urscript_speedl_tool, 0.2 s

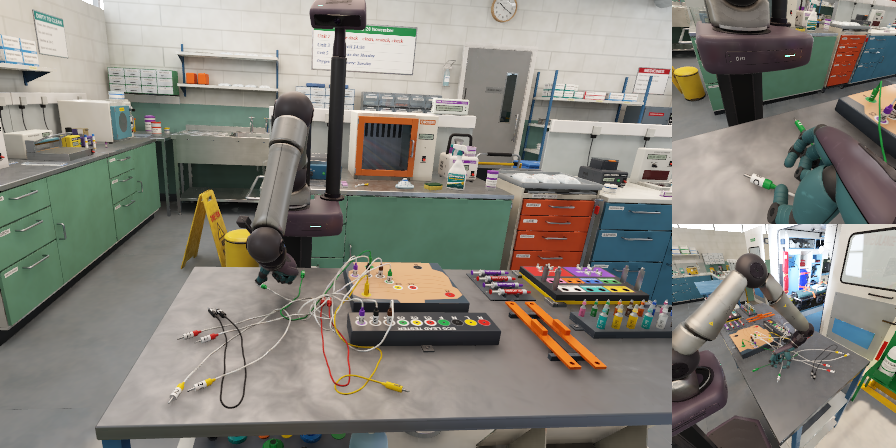R -156 474 984, -39 85 36, 63 -3 78, 11, tips 17 28 106, 18 66 107, 6 43 74, -10 40 66, -21 39 59. Base. Camera 506, 1 30 95, 100 -5 0

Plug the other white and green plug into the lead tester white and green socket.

speedl(in_tool([0.031, 0.005, 0.086, -0.02, 0.01, 0.03]), a=5)
rq_move(225)
set_thumb([0.000, 0.000, 0.000])
set_index([0.000, 0.000, 0.000])
set_middle([0.000, 0.000, 0.000])
set_ring([0.000, 0.000, 0.000])
set_little([0.000, 0.000, 0.000])
set_base([0.000, 0.000, 0.00])
